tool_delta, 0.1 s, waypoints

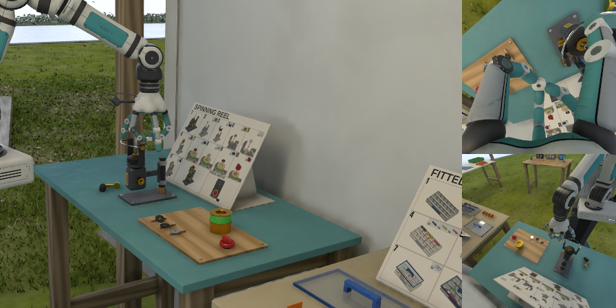R -227 445 1766, 0 100 -1, 75 0 67, 18, tips 0 -17 132, 94 -31 143, 10 14 132, -10 14 132, -94 -30 143. Camera 655, 1 26 97, 100 -4 0

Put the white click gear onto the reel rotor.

R582513499500501517496t500502499i500500500m499499499r501498499l499500500
